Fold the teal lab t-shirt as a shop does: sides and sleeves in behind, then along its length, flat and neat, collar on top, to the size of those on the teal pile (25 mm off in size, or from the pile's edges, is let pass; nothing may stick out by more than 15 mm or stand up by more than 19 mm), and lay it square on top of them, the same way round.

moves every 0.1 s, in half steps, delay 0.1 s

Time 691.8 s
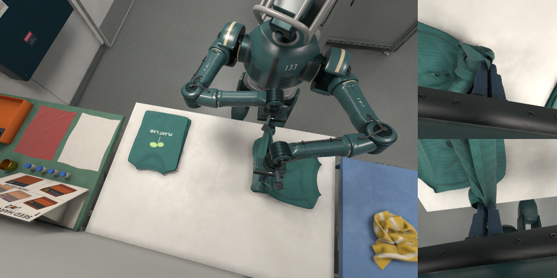C569 R559711347513599497403513520005e479665361 L544714287487596476402491516003e626656309

R535498496 L533500494 B505483500
R533498497 L532502495 B505484500
R535500496 L533500497 B504484500
R533500497 L532500495 B504485500
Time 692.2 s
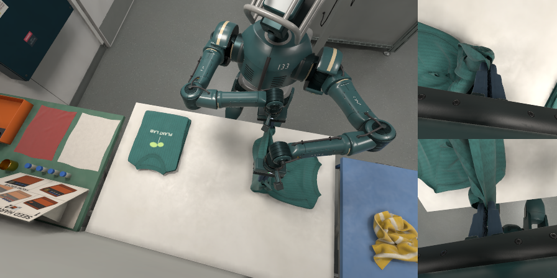C569 R559711347513599497403513520005e478665359 L544714286487596476402491516003e625656311

R532500498 L532500495 B504485500
R532500495 L532500495 B505485500
R530500497 L529500495 B504485500
R529500498 L529500495 B504486500
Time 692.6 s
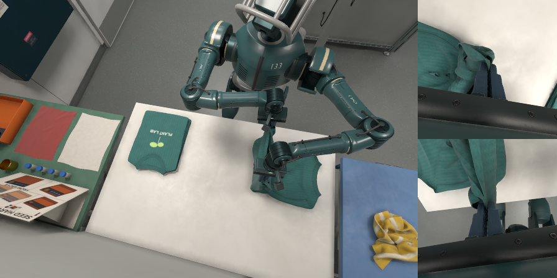C569 R559711347513599497403513520005e478664358 L544714286487596476402491516003e625657314

R529500498 L529500495 B504486500
R528500496 L528500496 B504486500
R528500496 L525500496 B504487500
R526500497 L526500497 B504488500
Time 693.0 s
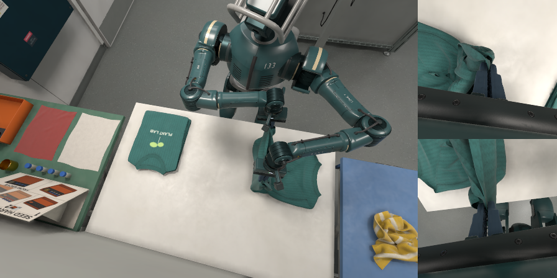C569 R559711347513599497403513520005e478664358 L544714286487596476402491516003e625658316

R526500497 L526500497 B503488500
R524500499 L525500496 B503488500
R522500498 L520500497 B503489500
R520500497 L519500498 B503490500
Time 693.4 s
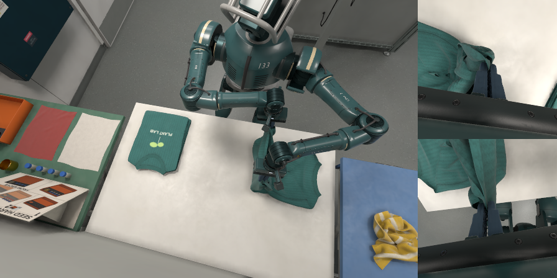C569 R559711347513599497403513520005e478663358 L544714286487596476402491516003e624659319

R520500497 L520500497 B503491500
R520500500 L519500498e515494509 B503491500
R517498499 L516500498 B502492500
R514498499 L515500496 B502492500
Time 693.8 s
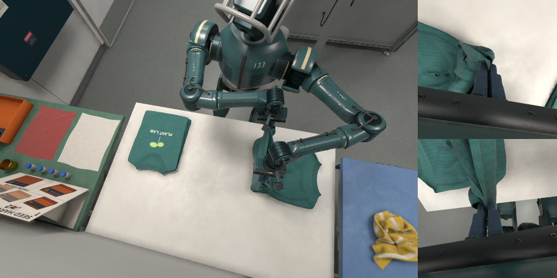C569 R559711347513599497403513520005e478663358 L544714286487596476402491516003e623659321

R514500499 L516500498 B502493500
R513500497 L513500497 B502493500
R512500499 L510500497 B502494500
R512500499 L510500497 B501495500
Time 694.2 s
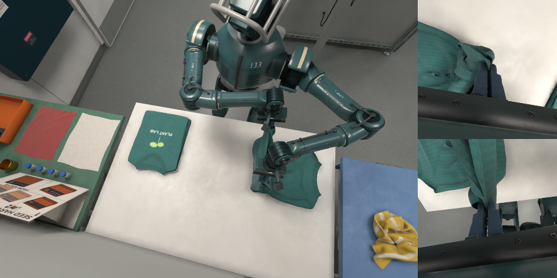C569 R559711347513599497403513520005e478663358 L544714286487596476402491516003e623659323

R510500500 L510500500 B501496500
R507500499 L509500498 B501496500
R506500501 L506500498 B501497500
R504500499 L503500498 B501498500
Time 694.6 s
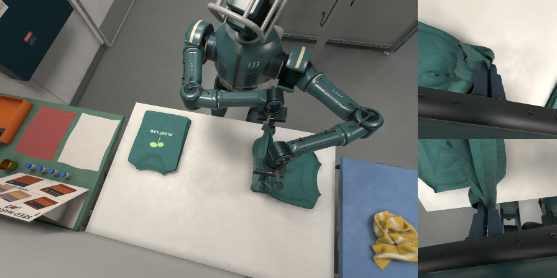C569 R559711347513599497403513520005e477663358 L544714286487596476402491516003e622659324

L503500500 B500498500
R503500500 L503500500
hold
hold
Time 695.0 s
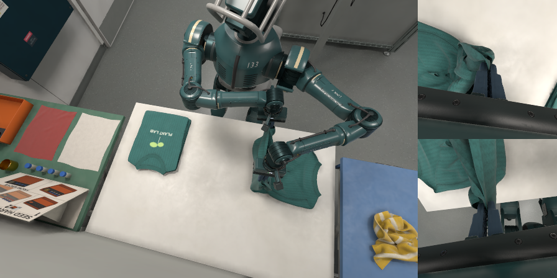C569 R558711347513599497403514520005e478663359 L544714287487596476402491516003e622660325

hold
L500500500
hold
hold
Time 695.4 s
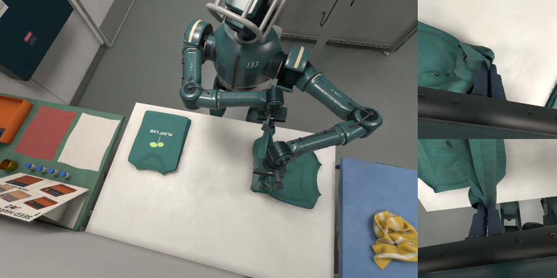C569 R559711347513599497403514520005e478663359 L544714287487596476402491516003e622660325

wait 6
R497500500 L497500500
R482500504500500497500 L483500501499502498500
R467500506499502496500 L464500503499502496500
R453502509499502496500 L454502506498502494500
R450504511499502496500 L452504510498502494500
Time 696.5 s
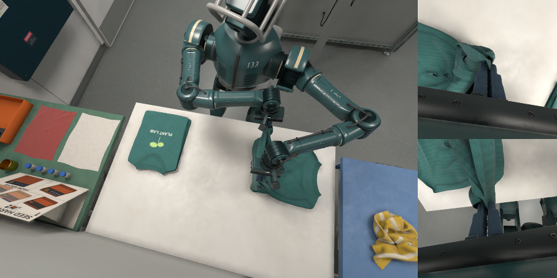C569 R555712348515599496403515520005e473663359 L541714287489596476402493517003e619659323

R451506513501502494500 L452506510499502496500
R449506512501502494500 L450506511501502494500
R444508513501502494500 L446508512499502493500
R443510514499502496500 L444510513498502494500e436486484
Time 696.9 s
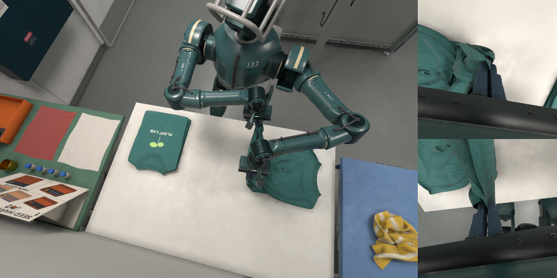C569 R543713351519598495404519522004e457666361 L529715290493597476402498519003e605657317

R443512514499500496500 L444512513498502494500e436488486
R441514513501500494500 L446512512499502493500
R443516512501500494500 L446516512499502493500
R444518513499500496500 L446518512499502493500
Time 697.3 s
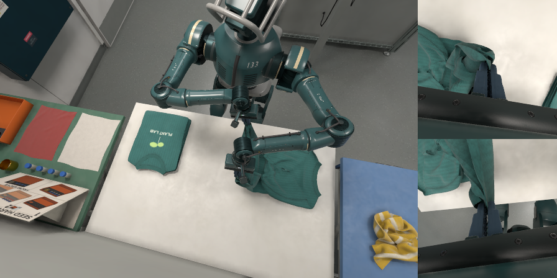C569 R531716354523597495405523522004e443670366 L517718292498597476402503520003e591656314

R444524513498500494500 L446524512499502493500
R444530513498500494500 L446530512499502493500
R444540513499500493500 L446536512498504494500
R444546513499500496500 L449542512498504494500
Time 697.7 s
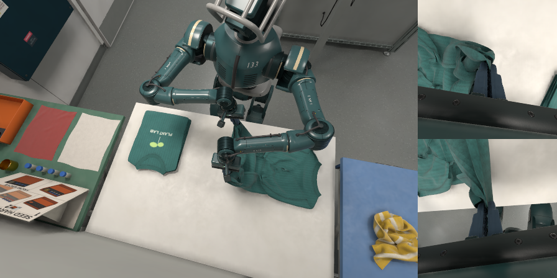C569 R521720356526596494406527522004e433673372 L507723295503597475402508521003e580658314

R446550512499500496500 L450548511499502493500
R447552511499500496500 L450550511501502494500
R450556511499500496500 L452552510501502494500e435524510
R451556513499502496500 L452552510501502494500
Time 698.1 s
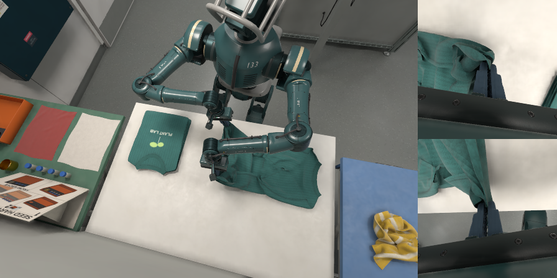C569 R508732359530595493408531522004e419683386 L495734298507597475403513523003e563664315

R453554511499502496500 L455550510499502493500
R455554510499500496500 L457550510499500493500
R458550508 L461548508501500494500
R459548509499500498500 L462548507501500494500
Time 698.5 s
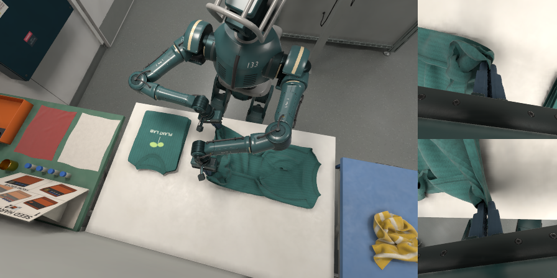C569 R499742361533594492409534522004e413687395 L487743300512596476404518523003e553669318

R462548510499500498500 L463548508501500494500
R465548510500500497500 L465546507501500494500
R468546507 L469544506502500493500
R469546506499500498500e487506533 L471544505502500493500
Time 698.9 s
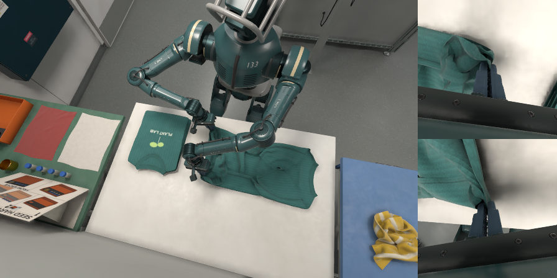C569 R492752363535593492409536522004e408691405 L479753301516596477405522523003e542678324

R472544507499500498500 L472542507501500494500
R474540505 L474540505501498494500
R477538506 L478538504502498496500
R481534505 L481534505502500496500
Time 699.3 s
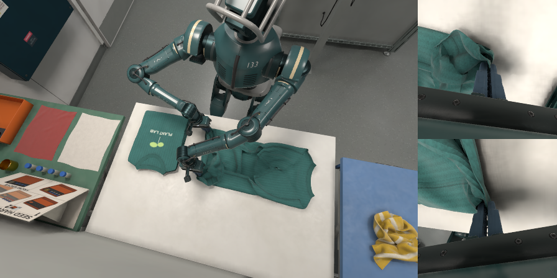C569 R486761364536593492410537522004e407693411 L473762303521595479406526523003e531686333

R490520503 L488520501
R496508501
hold
R500500500
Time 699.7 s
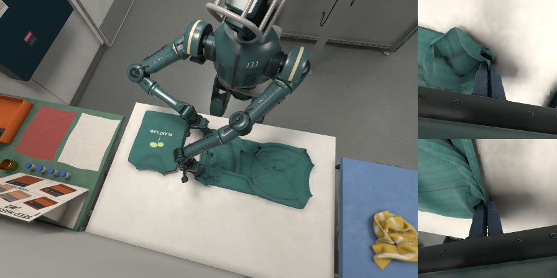C569 R483766365536593492410537522004e406695413 L471767304523595480407527523003e525691341

hold
R500500500499500498500
R500500500
hold
hold
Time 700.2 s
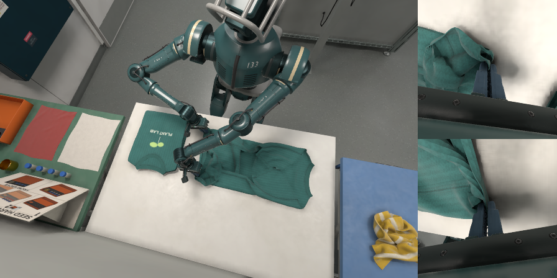C569 R483766365536593491410537521004e406695414 L471767303523595480406527523003e525691341

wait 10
L500500500500500500513
L500498500500500500527
L497494500501500502500
L496490501502500506520
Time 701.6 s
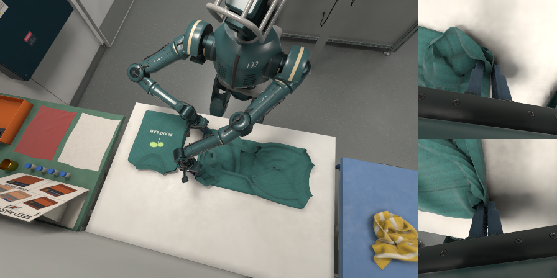C569 R483766365536593491410537521004e406695414 L471767303523595480406527523020e525690340

L496482501501498512500
L497472500502496516510
L500458500502492516500e537462453
L503448498502488516540e540456456
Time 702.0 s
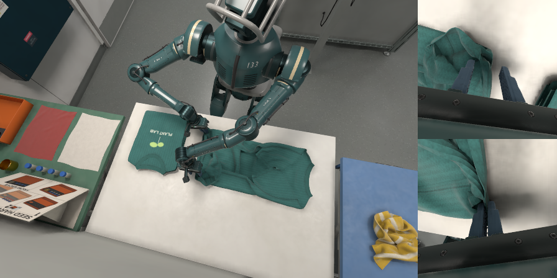C569 R483766365537593491410538521004e406695414 L470762304515597482404518521043e530687334

L509454498503486513540
R500500500 L516468498503486508540
L523470497503486508540
L528466496505486509540
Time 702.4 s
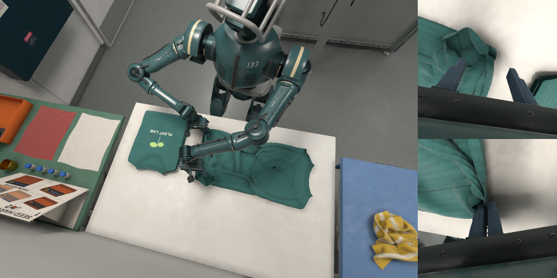C569 R483766365537593491410538521004e406695414 L473752303508599485401509510079e541678325

L530460497503484510500
L529460498505482509500
L528462496505482509500
L528464496505482509500e547476479
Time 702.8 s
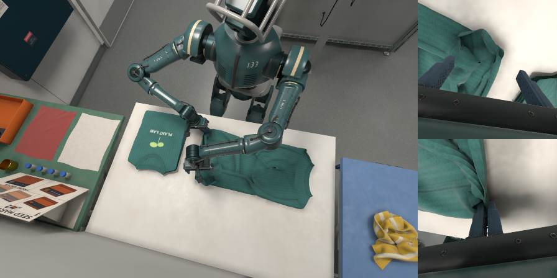C569 R483766365537593491410538521004e406694414 L479744302502599488400502498110e551673319

L525468496503484510500e540478484
L520474497503488508500e531482488
L512486499502494503500
hold
